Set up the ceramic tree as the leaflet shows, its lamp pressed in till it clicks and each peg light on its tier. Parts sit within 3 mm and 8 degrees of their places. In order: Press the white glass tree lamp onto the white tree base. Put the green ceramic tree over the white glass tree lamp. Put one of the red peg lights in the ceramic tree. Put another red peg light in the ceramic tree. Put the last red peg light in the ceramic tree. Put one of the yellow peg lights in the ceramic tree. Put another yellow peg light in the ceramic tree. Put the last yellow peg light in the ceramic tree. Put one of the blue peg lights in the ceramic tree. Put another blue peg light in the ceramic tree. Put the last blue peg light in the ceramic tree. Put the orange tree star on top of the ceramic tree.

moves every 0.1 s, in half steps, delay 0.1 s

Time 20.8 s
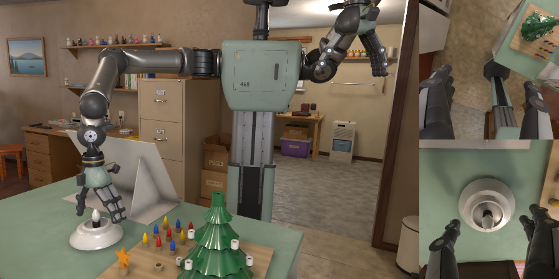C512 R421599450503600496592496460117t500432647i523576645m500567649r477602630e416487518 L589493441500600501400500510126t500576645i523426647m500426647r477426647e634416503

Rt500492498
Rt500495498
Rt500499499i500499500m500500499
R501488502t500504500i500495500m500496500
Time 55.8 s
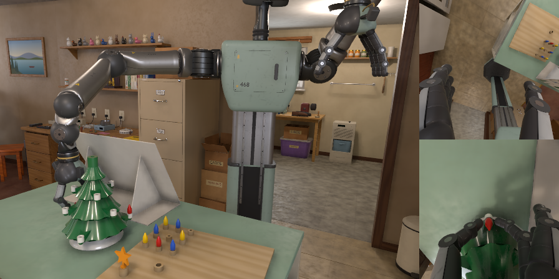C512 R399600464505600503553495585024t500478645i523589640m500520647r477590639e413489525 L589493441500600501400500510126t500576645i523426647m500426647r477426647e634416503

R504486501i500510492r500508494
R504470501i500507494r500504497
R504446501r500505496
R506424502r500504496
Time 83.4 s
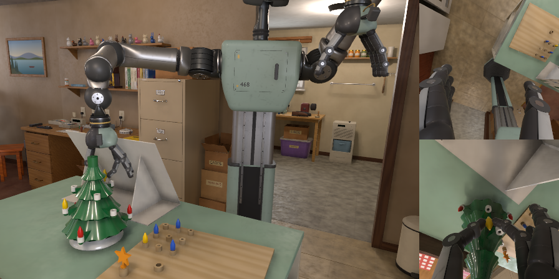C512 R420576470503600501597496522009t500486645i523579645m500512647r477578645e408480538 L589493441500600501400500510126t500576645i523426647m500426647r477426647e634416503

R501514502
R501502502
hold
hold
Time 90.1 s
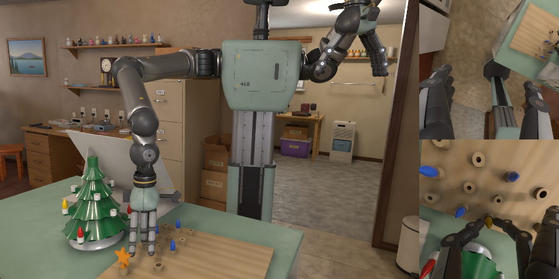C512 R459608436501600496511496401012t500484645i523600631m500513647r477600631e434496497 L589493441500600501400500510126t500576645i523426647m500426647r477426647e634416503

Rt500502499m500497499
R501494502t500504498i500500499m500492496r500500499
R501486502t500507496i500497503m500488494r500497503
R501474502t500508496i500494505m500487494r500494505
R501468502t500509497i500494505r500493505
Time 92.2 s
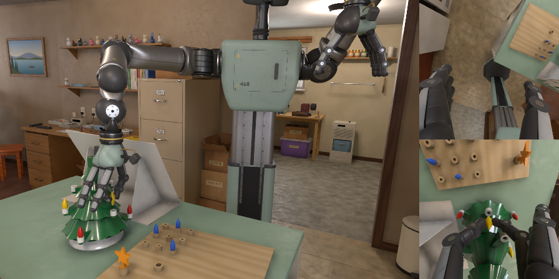C512 R436580440499600497457497410009t500485645i523587641m500512646r477583643e421482510 L589493441500600501400500510126t500576645i523426647m500426647r477426647e634416503

hold
hold
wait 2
R502506501
R502514501
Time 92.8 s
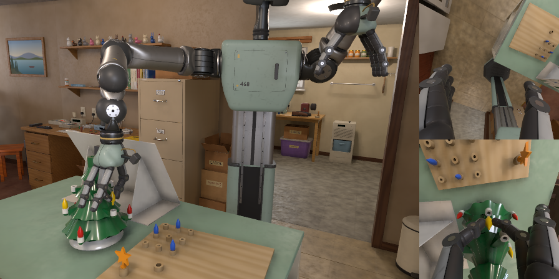C512 R436580441499600497457497410009t500485645i523587641m500512646r477582644e421482510 L589493441500600501400500510126t500576645i523426647m500426647r477426647e634416503

R502520501
R502520501t500506498m500491497r500499500
R503518503t500502499m500497499
R503514503t500499500i500501500m500501500r500501500
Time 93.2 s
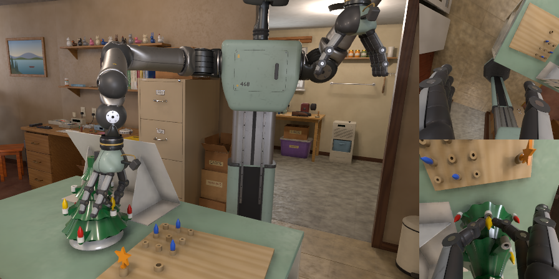C512 R436585440499600497457497410009t500485645i523587641m500512646r477581644e422484509 L589493441500600501400500510126t500576645i523426647m500426647r477426647e634416503

Rr500501500
R501500502t500499500
Rt500499500m500501500
Rt500497500i500499501m500503500
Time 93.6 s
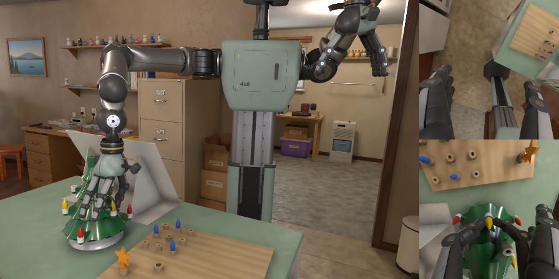C512 R436587440499600497457497410012t500484645i523587641m500514647r477582644e422485509 L589493441500600501400500510126t500576645i523426647m500426647r477426647e634416503

Rt500493500i500504497m500508500r500507496
Ri500509493r500511493
Ri500510493m500505500r500511493
Rt500498500r500510493
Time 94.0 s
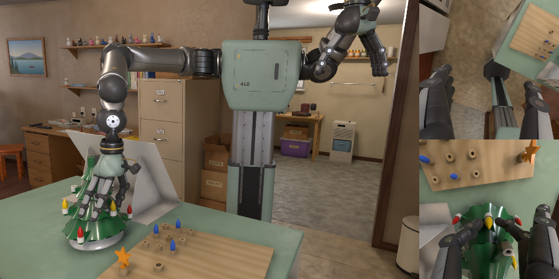C512 R436587440499600497457497410023t500479645i523589640m500519647r477587641e422485509 L589493441500600501400500510126t500576645i523426647m500426647r477426647e634416503

R504496501i500506495r500510492
R514492496i500506494r500508493
R528488489r500506495
R554486480500498500500i500504496
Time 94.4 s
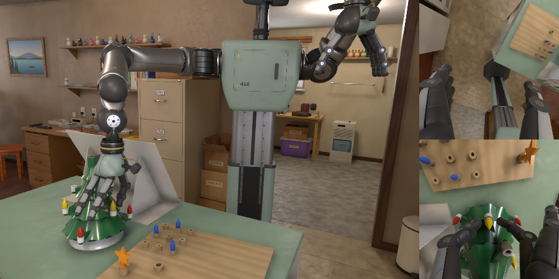C512 R437586440499600497457497410027t500477645i523598633m500521647r477599632e422485508 L589493441500600501400500510126t500576645i523426647m500426647r477426647e634416503

R578490474500494500500e539496457
R601504473499486502500i500501500e551500446
R614520472499480502500e561512440
R613530476500478500500e564522443
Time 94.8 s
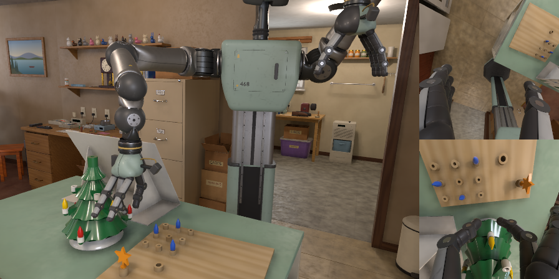C512 R453586434499600497462497408027t500477645i523602629m500521647r477603629e430484500 L589493441500600501400500510126t500576645i523426647m500426647r477426647e634416503

R604530477498478499500e563522447
R584530482498482499500e558518458
R557532489500488500500
R528530496500494500500i500500499
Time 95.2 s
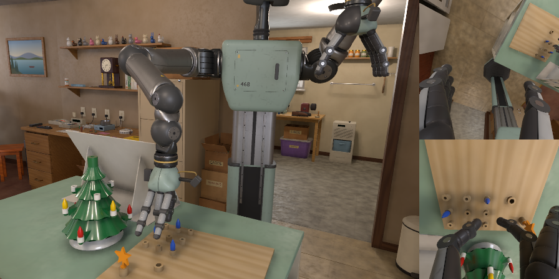C512 R477594428499600497478497403027t500477645i523602630m500521647r477603629e445489488 L589493441500600501400500510126t500576645i523426647m500426647r477426647e634416503

R510526501
R501516502i500501499
hold
Ri500503498
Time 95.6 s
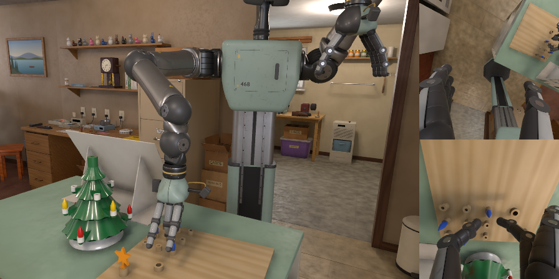C512 R479599428499600497480497402027t500477645i523599632m500521647r477603629e446492487 L589493441500600501400500510126t500576645i523426647m500426647r477426647e634416503

Ri500503497
Ri500502498
hold
hold
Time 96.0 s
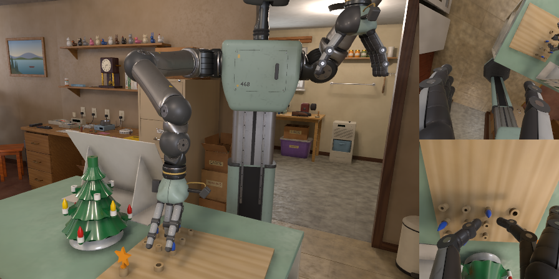C512 R479599428499600497480497402027t500477645i523602629m500521647r477603629e446492487 L589493441500600501400500510126t500576645i523426647m500426647r477426647e634416503

hold
hold
hold
R499498504
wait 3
R501510502t500501500m500499500
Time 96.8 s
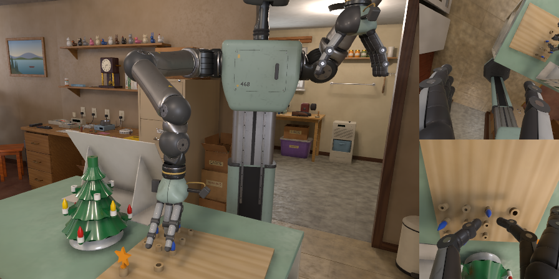C512 R479599428499600497480497402027t500477645i523602629m500521647r477603629e446492487 L589493441500600501400500510126t500576645i523426647m500426647r477426647e634416503

R501520504t500505499i500498501m500494499r500499501
R501530504t500502500i500501500m500499500r500500499
R499536504t500502499i500501500m500497499
R499530502t500505499i500498502m500493498r500499501
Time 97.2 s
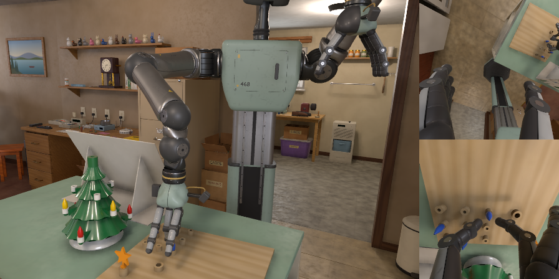C512 R479603428499600497480497402021t500479645i523601630m500518646r477602630e447494487 L589493441500600501400500510126t500576645i523426647m500426647r477426647e634416503

R499522504t500503500i500500501m500498500r500502498
R499508502t500504501m500497501
Rt500503501m500498502r500503497
Rt500504500i500502498m500496500
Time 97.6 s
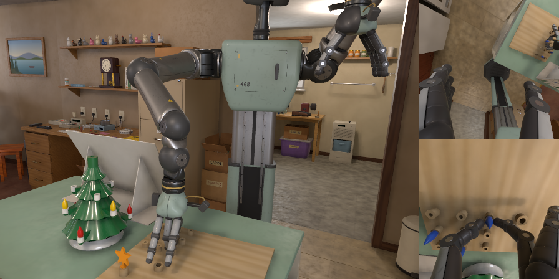C512 R479608428499600497480497402015t500483645i523601630m500515646r477599632e448498487 L589493441500600501400500510126t500576645i523426647m500426647r477426647e634416503

Rt500505500m500495500
R501496502t500501500m500499500
R501488502t500503499i500499501m500494498r500503497
R501478502t500506497i500495504m500489495r500500499
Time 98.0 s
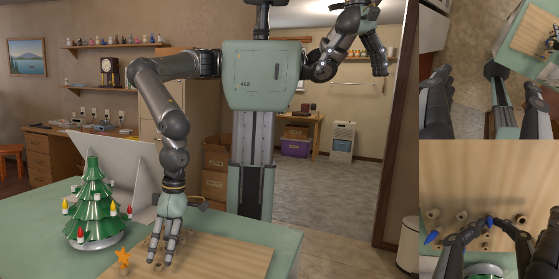C512 R479608428499600497480497402011t500485645i523602629m500514647r477599632e448497487 L589493441500600501400500510126t500576645i523426647m500426647r477426647e634416503

R499468502t500509496i500494505m500486493r500496503
R499462504500498500500i500494505m500487494r500495504
R493450510500494500500i500494505m500487495r500496503e486466504
R481442517500486500500i500493505r500497502
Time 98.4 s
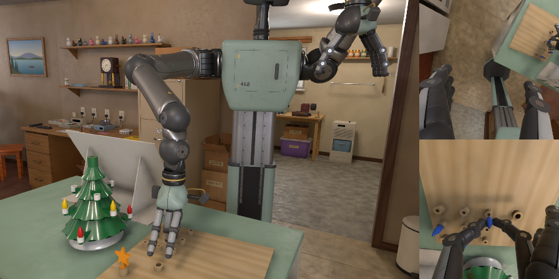C512 R479602428499600496480496402009t500486645i523597634m500512646r477593637e446494487 L589493441500600501400500510126t500576645i523426647m500426647r477426647e634416503

R458440530500472500500i500493505
R437444547500458500500i500493504r500499500
R419444558502448501500i500493504
R409440566502440501500i500493504e430452570
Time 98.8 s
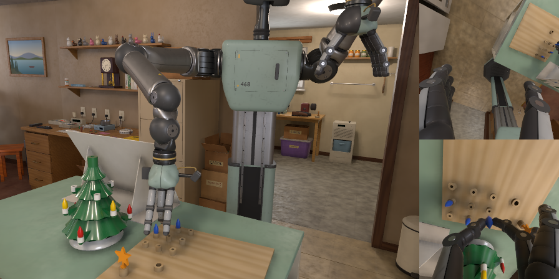C512 R468588436500600496506496400009t500486645i523588640m500512646r477586642e431482499 L589493441500600501400500510126t500576645i523426647m500426647r477426647e634416503

R411440566502438499500i500493504
R411438566502438501500
R411438564502438501500
R412440562502438501500i500497501
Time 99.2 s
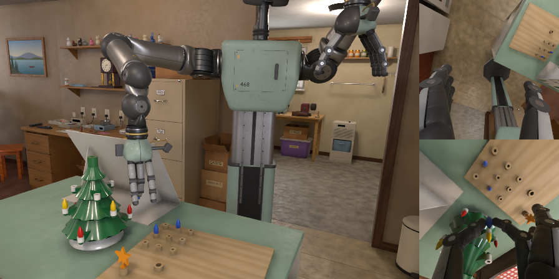C512 R447575450502600496551496414009t500486645i523581644m500512646r477584643e417474518 L589493441500600501400500510126t500576645i523426647m500426647r477426647e634416503

R424446555502446501500
R434456550502454501500
R453476534501466502500e485494537
R469494522501476502500e492496521
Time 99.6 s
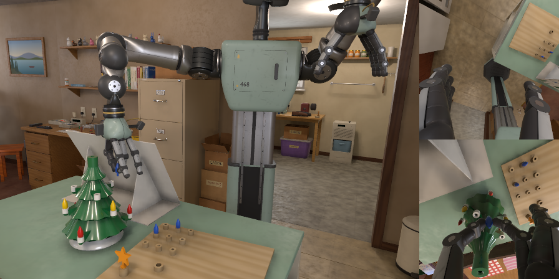C512 R432565460503600497577496437009t500486645i523578645m500512646r477584643e411473530 L589493442500600501400500510126t500576645i523426647m500426647r477426647e634416503

R484512512502488501500e499500502
R495522505502496501500
R501516502
R503502503499500502500
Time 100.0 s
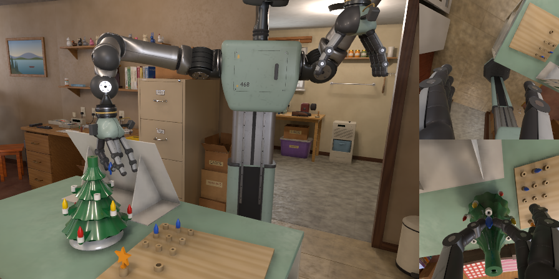C512 R427567463503600499584496446009t500486645i523578645m500512646r477584643e410473533 L589493441500600501400500510126t500576645i523426647m500426647r477426647e634416503

hold
hold
R501498502
hold
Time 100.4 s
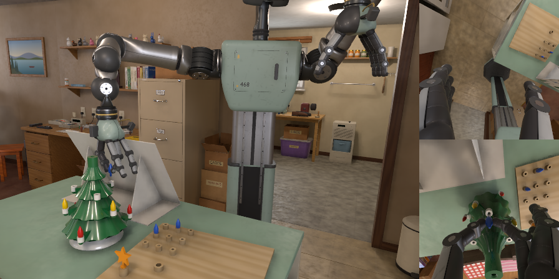C512 R427567463503600498584497446009t500486645i523578645m500512646r477584643e410474533 L589493442500600501400500510126t500576645i523426647m500426647r477426647e634416503

hold
hold
hold
hold
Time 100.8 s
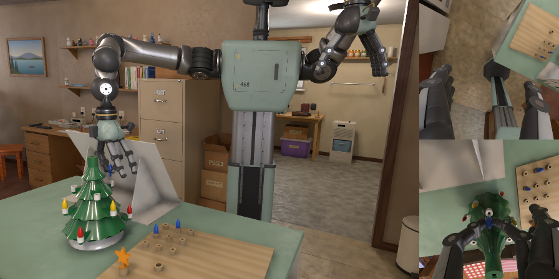C512 R427568463503600498584497446009t500486645i523578645m500512646r477584643e410474533 L589493441500600501400500510126t500576645i523426647m500426647r477426647e634416503

hold
hold
R506496502
hold
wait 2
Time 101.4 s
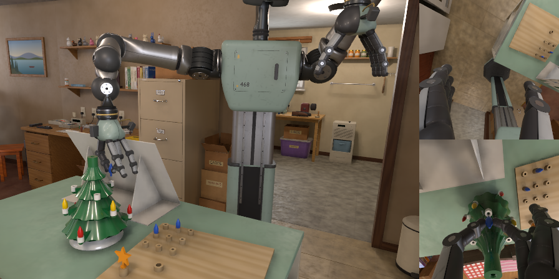C512 R428567463503600498584497446009t500486645i523578645m500512646r477584643e410474533 L589493441500600501400500510126t500576645i523426647m500426647r477426647e634416503

R502506501501500496500
R501516498504500493500
R501520498
R502520501t500506497m500490496r500504498
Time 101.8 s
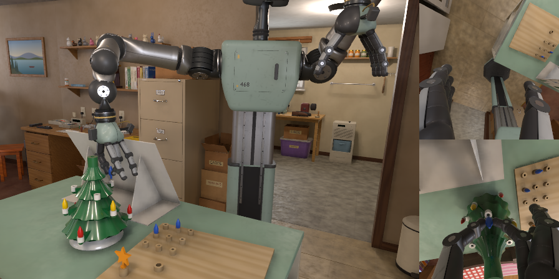C512 R428570463506600500584495446009t500486645i523578645m500512646r477584643e410474532 L589493442500600501400500510126t500576645i523426647m500426647r477426647e634416503

R503516503500500500500t500502499m500497499r500501499
R503514503t500499500m500501500r500499500
R503508503r500499501
Rt500499500m500501500
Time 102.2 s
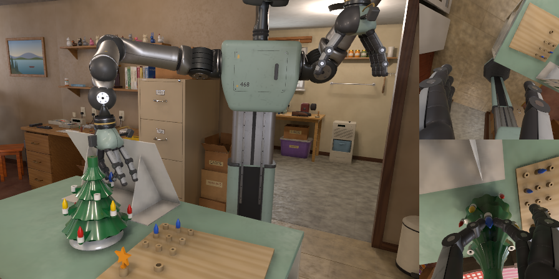C512 R428574463506600501584495446012t500485645i523578645m500514647r477584643e410476530 L589493441500600501400500510126t500576645i523426647m500426647r477426647e634416503

Rt500499500
Rt500497500i500504498m500503500r500502499
Rt500492500i500511494m500506500r500508495
Ri500516491m500507500r500512491
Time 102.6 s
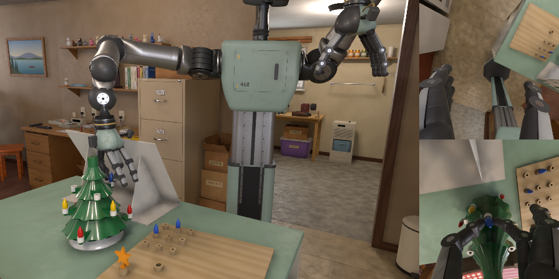C512 R428574463506600501584495446015t500483645i523580644m500516647r477586642e410476531 L589493441500600501400500510126t500576645i523426647m500426647r477426647e634416503

Rt500495500i500516490m500505500r500508494
Ri500513491r500511491
Ri500508493r500511491
R506490508i500505496r500509492
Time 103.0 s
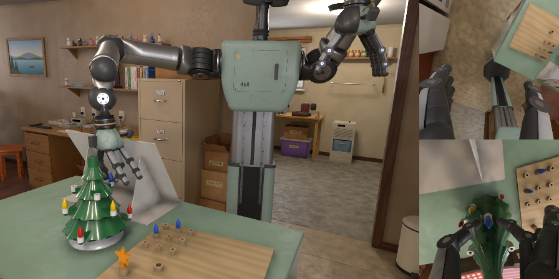C512 R428574463506600501584495446027t500477645i523599632m500522647r477596635e410476531 L589493441500600501400500510126t500576645i523426647m500426647r477426647e634416503

R511480513i500503497r500507494
R522470519500498500500r500504496
R535466522500492500500
R555476511499482502500i500504497r500502498
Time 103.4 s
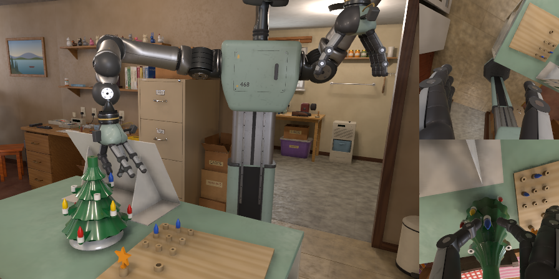C512 R431570466506600501585495448027t500477645i523600632m500522647r477601631e410475533 L589493441500600501400500510126t500576645i523426647m500426647r477426647e634416503

R572490495499474502500i500504496
R595498481499464502500e525480443
R610500477498456501500i500501499e537474427
R616506479498456501500
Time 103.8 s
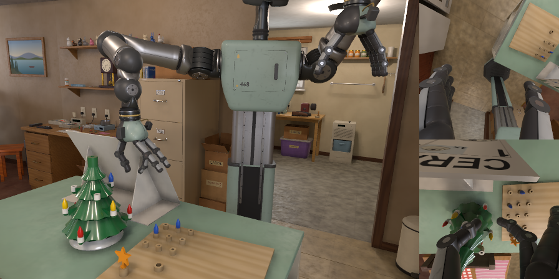C512 R448568464505600501595496469027t500477645i523602629m500522647r477603629e412472527 L589493441500600501400500510126t500576645i523426647m500426647r477426647e634416503

R612516480498458501500
R600538485498460499500
R583558486498466499500
R559566490498476499500
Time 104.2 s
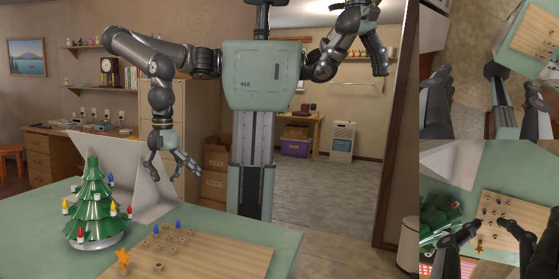C512 R471574459503600501600497499027t500477645i523603629m500522647r477603629e422471511 L589493441500600501400500510126t500576645i523426647m500426647r477426647e634416503

R537564494498484499500e530526461
R519554497498492499500
R512546501498496499500
R508544502
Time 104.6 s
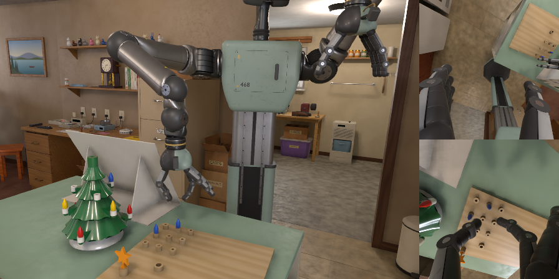C512 R479589458503600501599497511027t500477645i523603629m500522647r477603629e430478500 L589493441500600501400500510126t500576645i523426647m500426647r477426647e634416503

R502542501
R499538502
R499530502
R501514502
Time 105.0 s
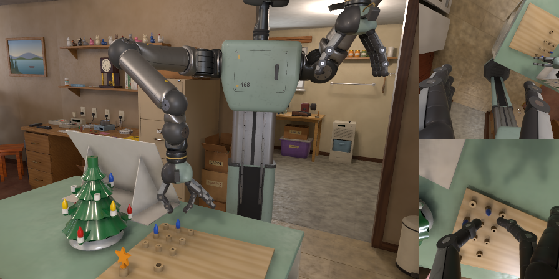C512 R479597458504600501599496511027t500477645i523603629m500522647r477603629e431482499 L589493441500600501400500510126t500576645i523426647m500426647r477426647e634416503

R501502502
hold
hold
hold
hold
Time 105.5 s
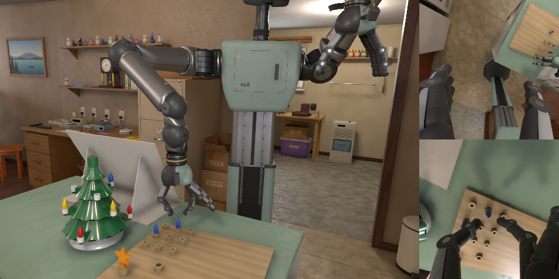C512 R479598458504600500599496511027t500477645i523603629m500522647r477603629e431483499 L589493441500600501400500510126t500576645i523426647m500426647r477426647e634416503

R500500500
hold
hold
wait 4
R501508502m500499500
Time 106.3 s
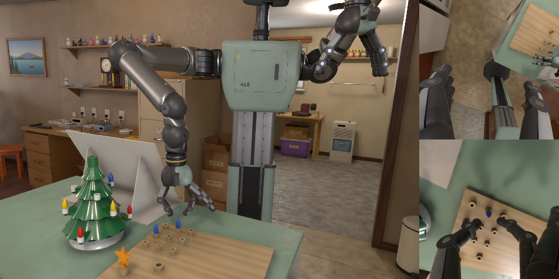C512 R479599457504600500599496511027t500477645i523603629m500522647r477603629e431484499 L589493441500600501400500510126t500576645i523426647m500426647r477426647e634416503

R501520502t500504499i500499501m500494498r500498501
R499530504t500501500i500500501m500498500r500500501e503532497 Le495500495
R499534504t500501500m500498500e505536495
R499530502t500504499i500498502m500494498r500498502e508528494
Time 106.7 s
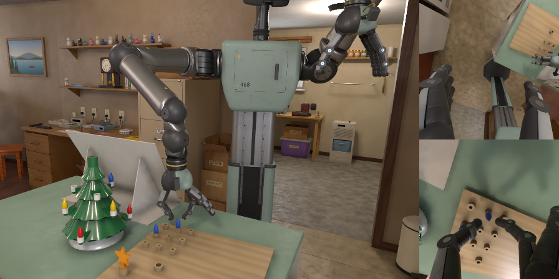C512 R479603458504600500599496511022t500478645i523603629m500518646r477601630e431487498 L589493441500600501400500510126t500576645i523426647m500426647r477426647e634416503

R501520502t500502500i500500499m500498500r500501500
R501508502t500504500i500501499m500496500
Rm500498501
Rt500504501m500497501
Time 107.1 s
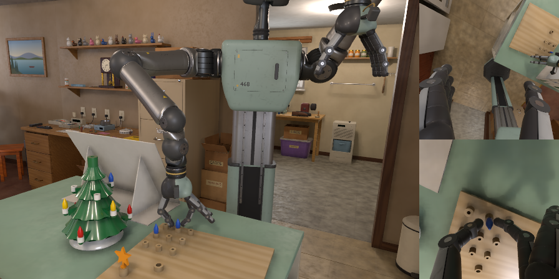C512 R479608458504600500599496511017t500480644i523600631m500516646r477602629e432491498 L589493441500600501400500510126t500576645i523426647m500426647r477426647e634416503

Rt500504500m500496500
Rt500504500m500495500
Rt500505500m500499500
R499488502t500502499m500495498r500499501
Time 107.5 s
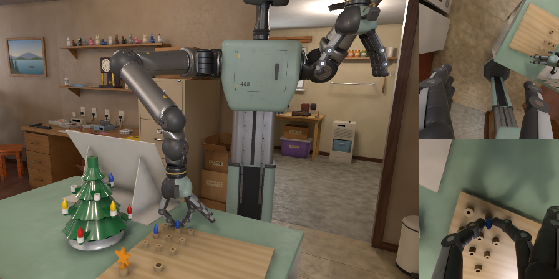C512 R479608458504600500599496511011t500484645i523601631m500513647r477603629e432491498 L589493441500600501400500510126t500576645i523426647m500426647r477426647e634416503

R501478502t500505498i500499501m500490496r500496503
R501470502t500507496i500495504m500485493r500494505
R500464500500498500500i500493506m500487494r500494505
R494452498500494500500t500508497i500493506m500487495r500494505
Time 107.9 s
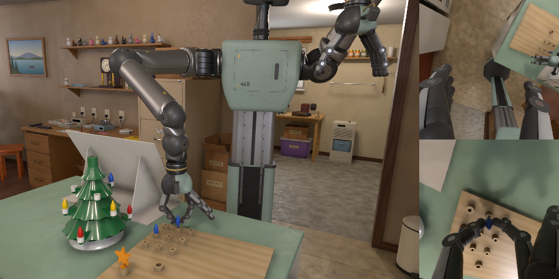C512 R479603458504600500599496511009t500485645i523598634m500512646r477598633e430488499 L589493441500600501400500510126t500576645i523426647m500426647r477426647e634416503

R485442494502486501500i500494505r500494505
R465436484502470501500i500495504r500493505
R443436474499456502500r500494504e490454514
R424432466499444502500e486450519
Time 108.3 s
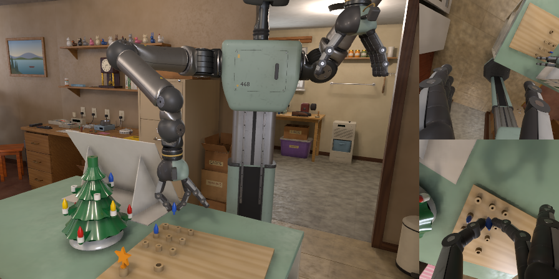C512 R475592456504600501597496523009t500485644i523591639m500512646r477592638e428482501 L589493441500600501400500510126t500576645i523426647m500426647r477426647e634416503

R412426465500438500500i500499501r500496502e491452518
R409422470502442501500r500496502
R409422476501448502500r500495503
R410420481499452502500r500495503
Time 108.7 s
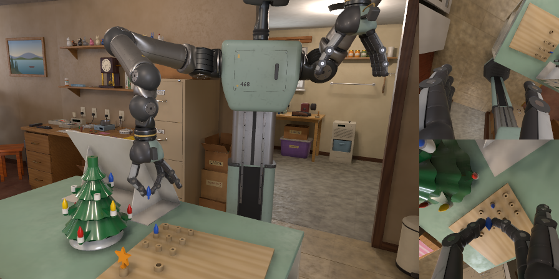C512 R456577448503600502579496562009t500485644i523588640m500512646r477586641e425471507 L589493441500600501400500510126t500576645i523426647m500426647r477426647e634416503

R409420485500456500500
R410422487500458500500
R410422487499456502500e512458501
R410430493501456502500
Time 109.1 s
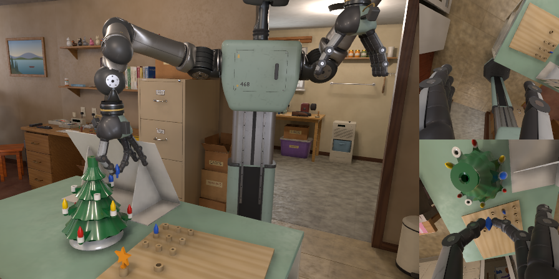C512 R436560444503600503553496585009t500485644i523589640m500512646r477582644e423463512 L589493441500600501400500510126t500576645i523426647m500426647r477426647e634416503

R415446505501458502500
R416474524499458502500
R424502541499460502500
R440522541499468502500
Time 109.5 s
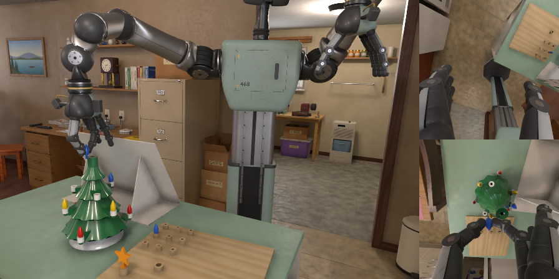C512 R416548444501600503523496597009t500485644i523589640m500512647r477581644e423457514 L589493441500600501400500510126t500576645i523426647m500426647r477426647e634416503

R460534530499478502500e482528512
R478542521499486502500
R491544510500492500500
R499544504e496534491
